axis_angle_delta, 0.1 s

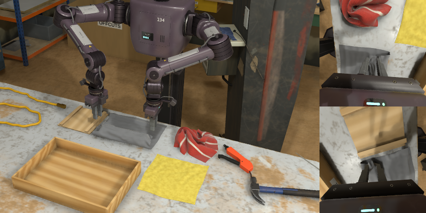R 468 -145 87, 0 0 -100, -98 21 0, 22. L 443 130 85, -1 1 -100, 100 5 -1, 22. Base. Camera 1833 669 1114, -80 -29 -53, -37 93 3

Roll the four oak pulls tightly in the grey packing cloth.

right position: -0.1 0.0 0.0; rotation: -0.84 -0.48 -0.24 0.1
left position: 0.0 0.1 0.0
base: 0.0 0.0 0.0
